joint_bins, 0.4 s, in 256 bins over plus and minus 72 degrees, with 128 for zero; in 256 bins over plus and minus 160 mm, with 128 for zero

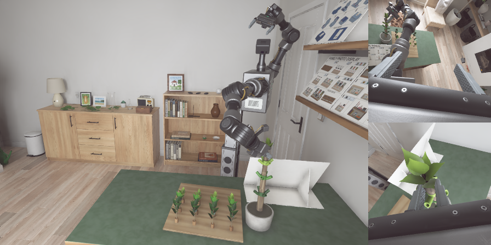R joints 63 104 -122 50 42 93 -98, 198 -751 1180, 44 65 -62, 83 -56 1, 21. L joints 154 -6 -38 77 -59 44 158, 33 -176 1772, -33 -74 -59, -93 13 35, 110. Torso joints 931. Base. Camera 249 -1785 1627, -39 87 -29, 91 41 1

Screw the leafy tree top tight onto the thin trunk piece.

89 147 136 176 137 56 147 0 127 128 128 128 128 128 128 255 128 128 128 128
